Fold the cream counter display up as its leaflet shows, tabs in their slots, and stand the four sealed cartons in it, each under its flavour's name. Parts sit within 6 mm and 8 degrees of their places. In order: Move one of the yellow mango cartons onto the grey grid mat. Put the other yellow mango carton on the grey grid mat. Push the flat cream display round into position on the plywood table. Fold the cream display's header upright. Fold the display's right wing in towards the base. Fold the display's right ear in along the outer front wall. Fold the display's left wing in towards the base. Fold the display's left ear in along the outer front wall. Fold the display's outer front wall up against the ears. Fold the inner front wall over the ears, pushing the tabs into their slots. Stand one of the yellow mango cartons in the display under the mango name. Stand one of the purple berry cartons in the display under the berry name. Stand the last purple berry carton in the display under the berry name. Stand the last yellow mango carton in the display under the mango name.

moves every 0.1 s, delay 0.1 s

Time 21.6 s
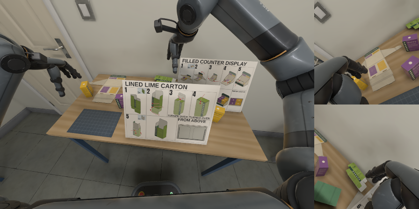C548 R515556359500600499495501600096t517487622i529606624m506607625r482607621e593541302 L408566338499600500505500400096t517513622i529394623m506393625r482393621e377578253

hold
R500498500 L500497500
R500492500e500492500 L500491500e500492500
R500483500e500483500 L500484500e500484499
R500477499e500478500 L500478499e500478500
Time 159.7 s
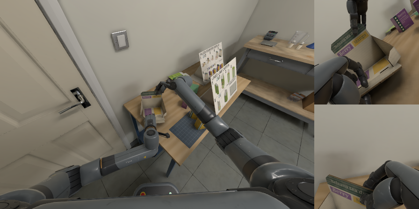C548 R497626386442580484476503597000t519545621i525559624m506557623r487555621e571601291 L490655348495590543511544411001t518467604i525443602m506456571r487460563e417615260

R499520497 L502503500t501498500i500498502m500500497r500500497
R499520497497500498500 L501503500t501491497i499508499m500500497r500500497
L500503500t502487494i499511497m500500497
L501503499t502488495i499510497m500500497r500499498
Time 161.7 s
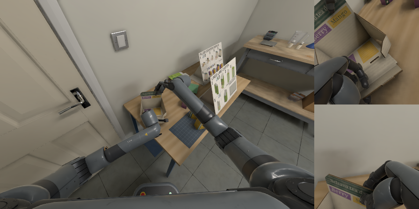C548 R497626386444581484477503597000t519545621i525559624m506557623r487555621e570601291 L490658346501600492512492401000t517466609i525444605m506456567r487458560e423614267

L500503504494501500500
L500504505493501500500
L500504506492501499500t503481489i499515492m500499498r500499499
L500505506490501499500
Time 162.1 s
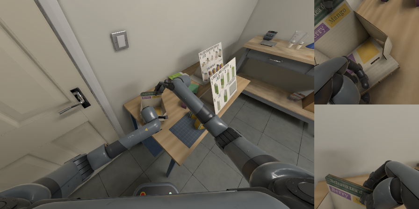C548 R497626386444581484477503597000t519545621i525559624m506557623r487555621e570601292 L490657348502599485513485402000t517464606i525445606m506456565r486458557e424614270

L501505505490502499500t503484492i499515491e504495512
L501505503493502500500
hold
L501505500498501500500
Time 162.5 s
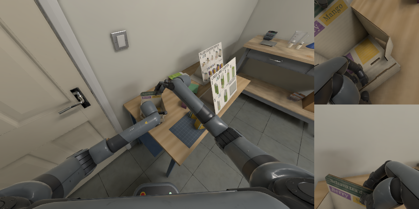C548 R497626386444581484477503597000t519545621i525559624m506557623r487555621e570601292 L490657349502597476512476404000t517462605i525445606m506455563r486457557e426612274

hold
Lt503486494i499515489
L501503500501501500500
L501500500503501500500
L501495500506500501500
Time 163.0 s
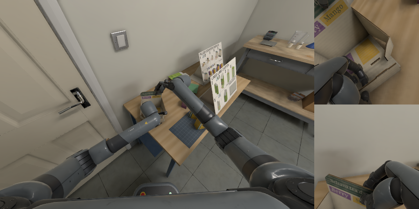C548 R497626386444581484477503597000t519545621i525559624m506557623r487555621e570601291 L490656348503597477512477403000t517462606i525445606m506455563r486457557e425612273

L500491501509500501500i499516488
L500490503508500501500t503485493i499518486
R500520498 L499491505504500501500
L499491508
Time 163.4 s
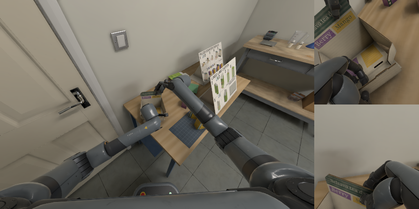C548 R497626386444581484477503597000t519545621i525559624m506557623r487555621e570601292 L490652349501599489514489402000t517462606i525446607m506455563r486457557e423612272

L499490510500501500500t503484493i499519485
L499491512499501499500
L499492513497501499500t503482491
R500520495 L498493515496501499500
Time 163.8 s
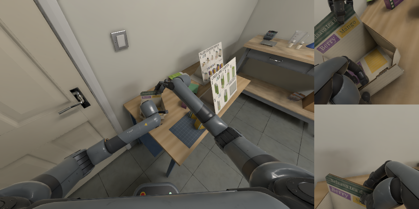C548 R497626386444581484477503597000t519545621i525559624m506557624r487555621e570601292 L489649352501599488514488402000t517463608i524448608m506455563r486457557e424611273

R500520494 L499494516495501499500
R501520492 L499498516494501499500
R501520491 L499500517492501498500
R501521491 L499502514493501498500
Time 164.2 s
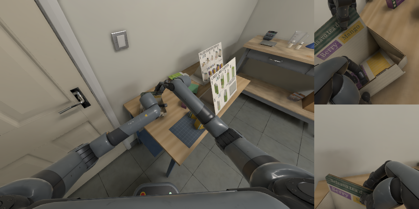C548 R497626385444581485477502597000t519545621i525559624m506557624r487556621e571602291 L489646357502598480514480403000t517464608i524448607m506455563r486457557e427609279

R501521492 L500503511495501498500t502486493i499513488
R500521494 Lt501495498i500505496
R500521496 Lt500501500i500499500
L501504504t500501500
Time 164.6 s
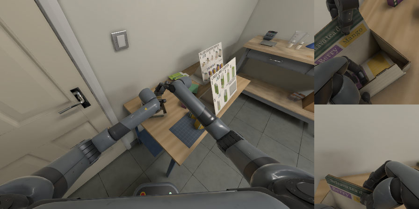C548 R497626383444581485477502597000t519545621i525558624m506558624r487556621e572603289 L488645359503597475514474404000t517464608i524448607m506455563r486457557e429607282

Lt500502500i500497500
Lt501502500i500497500
Lt501504499i501493500m500501502r500501501
Lt501510500i501488501m500501505r500501505
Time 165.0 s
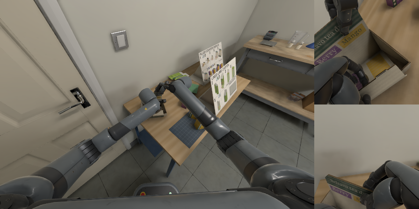C548 R497626383444581485477502597000t519545621i525558624m506558624r487556621e572603289 L489646360503597475513474404002t516468609i525445607m506455563r486457557e429607282

Lt501510500m500500506
Lt501509500i501493501m500500506r500501505
L499501502t501504499m500500506r500501505
L499498501502500501500t501501498m500501505r500501504
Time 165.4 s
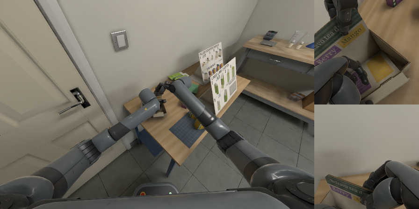C548 R497626383444581485477502597000t519545621i525558624m506558624r487556621e572603289 L489646360503597475513474404019t517480609i526434608m506456570r487458562e429607282

L500494500505500501500t500499498r500501503
L500489498509500501500t500497498m500500502r500501502
L500484495512501502500t500497498
L501485487515505502500t500496499e480504486
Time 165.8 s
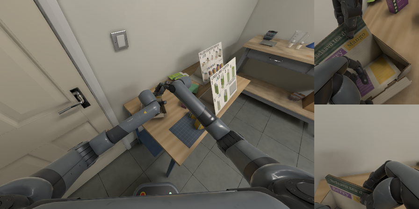C548 R497626383444581485477502597000t519545621i525558624m506558624r487556621e572603289 L488642358502599485513485402018t518479606i526433609m506456574r487460566e427608280

L503488478516510501500t500496500e473505479
L503492472516514500500e471505474
L504494471515515500500t499498501e472504473
L503497478511511500500t499499501e478501479
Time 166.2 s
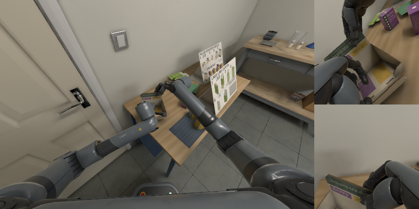C548 R497626383444581485477502597000t519545621i525558624m506558624r487556621e572603289 L490637348500600509497509400014t518475606i526433609m506456575r487460567e416610271

L502500488506507500500t499500501
L501502496502504500500t500500501
hold
hold
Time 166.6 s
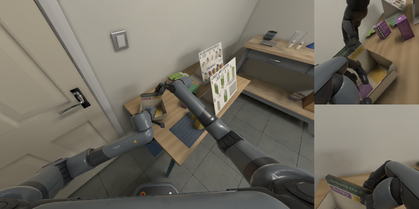C548 R497626383444581485477502597000t519545622i525558624m506558624r487556621e572603289 L491636343502598517487517402013t517474607i526433609m506456575r487460567e410610265

hold
hold
L500501503
hold
L500501503
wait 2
Li500500501
Lt500503504i500496506
Lt499512512i501484514
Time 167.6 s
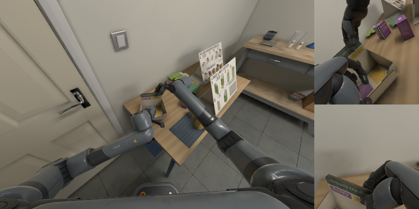C548 R497626383444581485477502597000t519545622i525558624m506557624r487556621e572603289 L491636343502599517487517402013t517474608i526433609m506456575r487460567e410610265

Lt499527515i502471515
Lt500530511i502471509
Lt501525503i502479501
hold
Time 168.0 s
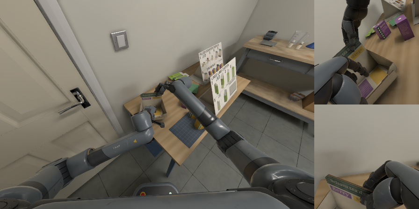C548 R497626383444581485477502597000t519545622i525558624m506557624r487556621e572603289 L491636343502599517487517402058t516503624i528401625m506456575r487460567e410610265

Lt500506498
Lt500503499
Li500498499
hold
hold
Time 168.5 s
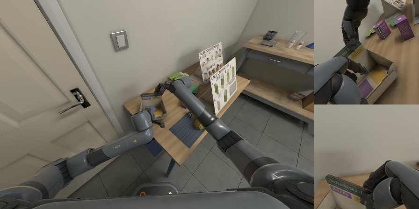C548 R497626383444581485477502597000t519545622i525558624m506557624r487556621e572603289 L491636343502599517487517402069t517513622i529397625m506456575r487460567e410610265

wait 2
Lt500499500i500497499
R500521498 L500502502500500500500t500498501i500499500
L500502500t500496501
L500503500t500494502i500501500
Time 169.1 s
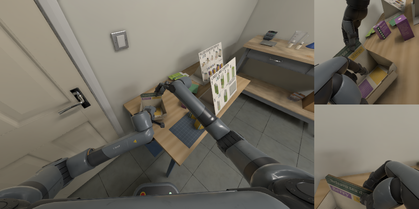C548 R497626383444581485477502597000t519545622i525558624m506557623r487556621e572603289 L491636343502598517487517402067t517511622i529399625m506456575r487460567e410610265

L500503500t500493502i500503501
L500503500t500487502i499510502m500500498r500500498
L500503500500500500500t500496500i500504500m500500501r500499500
L500503500t500498499m500500501r500500501
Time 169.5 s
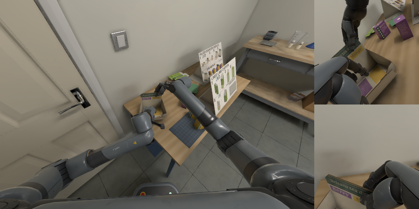C548 R497626383444581485477502597000t519545622i525558624m506557623r487556621e572603289 L491636342502598518487518402053t517501625i528405627m506456574r487460566e410610265

L500503500t500501499i500498499m500500501r500500501
L500503500t500498499i500501499
L500503500t500496500i500503500
L500503500t500495500i500505500
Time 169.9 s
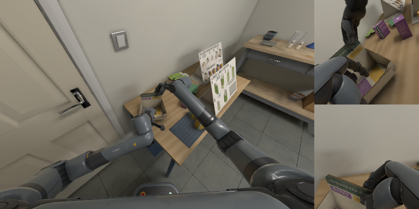C548 R497626383444581485477502597000t519545622i525558624m506557623r487556621e572603289 L491637341502598518487518402052t517500624i528406625m506456575r487460567e409611264

L500503500500501500500t500495500
L500503500t500495500i500506500
L500503500t499496500i499508500
L500504500t500496500i500505500
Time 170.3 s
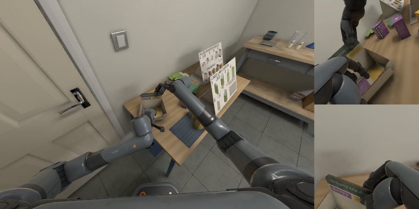C548 R497626383444581485477502597000t519545622i525558624m506557623r487556621e572603289 L491637339502598518486518403043t517494624i527412625m506456575r487460567e409611263

L500504500t500496500i500503500
L500503501i500503500
L500503501500500500500t500497500
L500503500t500495500i500506500
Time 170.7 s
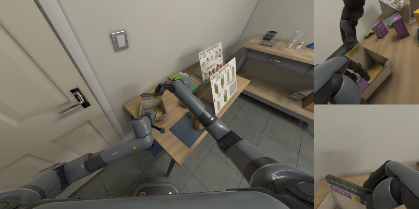C548 R497626383444581485477502597000t519545622i525558624m506557623r487556621e572603289 L491638338502598518486518403037t517490624i527417625m506456575r487460567e409611262

L500503500t500492500
L500503500t500491500i500506500
L500503500t500492500i500506500
L500503500500500500500t500497500i500506500
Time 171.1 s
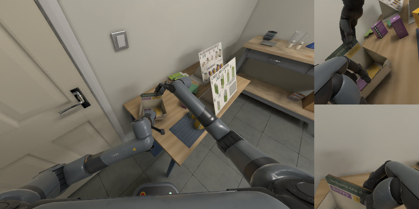C548 R497626383444581485477502597000t519545622i525558624m506557623r487556621e572603289 L491638337502598519486519403025t517482624i526423625m506456575r487460567e408611261

L500505501t500498500i500507500
L500507502501500500500t500497500i500506500
L499513505503500499500t500496500
L499518507504500499500t500499500i500504499
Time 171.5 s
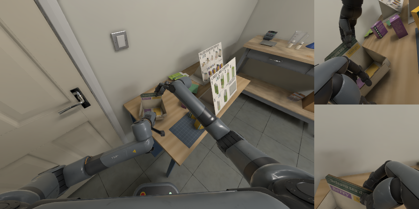C548 R497626383444581485477502597000t519545622i525558624m506557623r487556621e572603289 L491640337502598520486520403018t517478624i525431625m506456575r487460567e408612260

L498515511506500499500t500493499i499509498m500500498r500500498
L498508514508500499500t500498500i500500499m500500499r500501500
L498503515510500499500i500498500m500500501r500500501
L498499515511500498500m500500501r500500501
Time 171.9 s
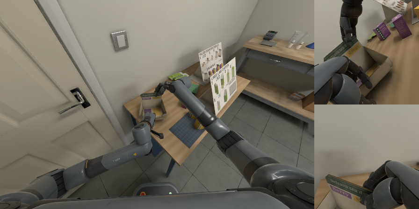C548 R497626383444581485477502597000t519545622i525558624m506557623r487556621e572603289 L491644341504595531486531406011t517473623i525436624m506456574r487460566e408612257

L497497516511500498500i500498501e496499499
L497498517511500498500i500498501
L497498517511500498500
L497500517510499498500t500501500i500498500
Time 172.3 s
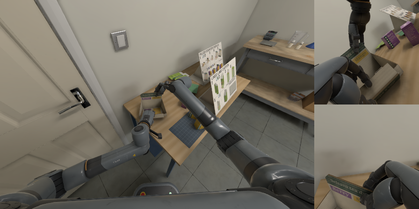C548 R497626383444581485477502597000t519545622i525558624m506557623r487556621e572603289 L490642347507588546487547413013t517474624i525434625m506456575r487460567e407612256

L497502518510499499500
L498504518509500499500t500502500i501496500
L498506518507500499500t500501500
L498508518504500499500t500501500i501495501
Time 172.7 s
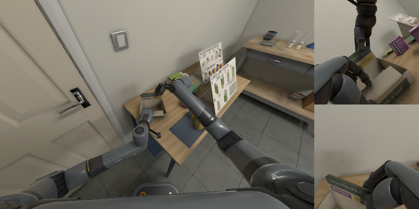C548 R497626383444581485477502597000t519545622i525558624m506557623r487556621e572603289 L489642354508581559488559420015t517476624i525433624m506456575r487460567e408613256

L498510517498500500500
L499511515492499501500i500498501e504497513
L500511512486497501500e506496516
L501510510483495501500t500499500i500503500
